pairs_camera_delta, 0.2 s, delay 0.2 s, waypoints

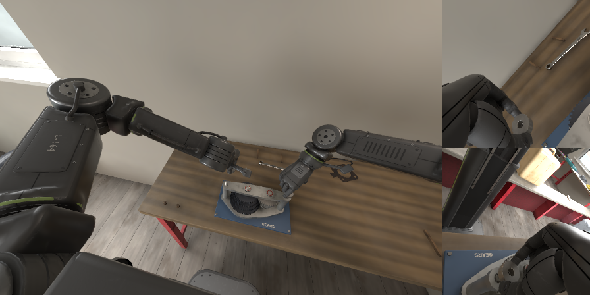R 221 146 500, 0 69 72, -82 41 -39, 11, tips 13 23 104, 13 56 106, 6 37 56, -8 35 50, -18 34 45. L 39 74 549, 0 69 73, -38 67 -64, 10, tips 12 -24 104, 13 -56 105, 6 -38 53, -8 -36 47, -18 -35 43. Base. Camera 1426, 0 -69 -72

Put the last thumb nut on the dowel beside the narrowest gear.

R: position x=+0 y=+7 z=+8 rotation rx=+0.0 ry=+2.8 rz=+2.9 grip=-11 thumb thumb_x=+0 thumb_y=+6 thumb_z=-1 index index_x=+1 index_y=-6 index_z=-1 middle middle_x=+0 middle_y=+0 middle_z=-1 ring ring_x=+0 ring_y=+0 ring_z=+0 little little_x=+0 little_y=+0 little_z=+0 | L: position x=-1 y=+0 z=+0 grip=-10 thumb thumb_x=+2 thumb_y=-11 thumb_z=-3 index index_x=+1 index_y=+11 index_z=-3 middle middle_x=+0 middle_y=+1 middle_z=+0 ring ring_x=+0 ring_y=+0 ring_z=+0 little little_x=+0 little_y=+0 little_z=+0 | base forward=+0 left=+0 turn_left=+0.0
